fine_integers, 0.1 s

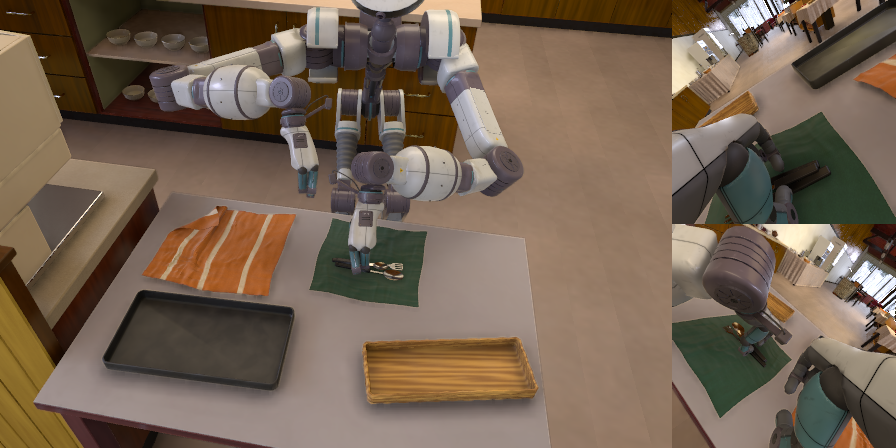R 673 -215 130, 0 1 -100, 98 18 0, 13, tips 24 35 133, 26 82 136, 9 54 93. L 830 -79 13, 0 0 -100, -100 5 0, 12, tips 24 -35 134, 26 -80 135, 9 -55 83. Base. Camera 1760 -144 997, -74 0 -67, -1 100 2
67259,-21502,12983,-20087,-24059,-178,1350,2393,3450,13338,2558,8240,13559,861,5439,9276,83042,-7889,1254,-21599,22780,-57,1204,2369,-3459,13367,2630,-7954,13506,897,-5450,8327,0,0,0

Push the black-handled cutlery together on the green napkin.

69802,-21636,12282,-20634,-23645,-57,1350,2408,3434,13351,2549,8199,13560,861,5441,9289,83069,-7790,2054,-21583,22768,-62,1343,2355,-3388,13314,2598,-8127,13492,896,-5365,8946,-5,-1,0
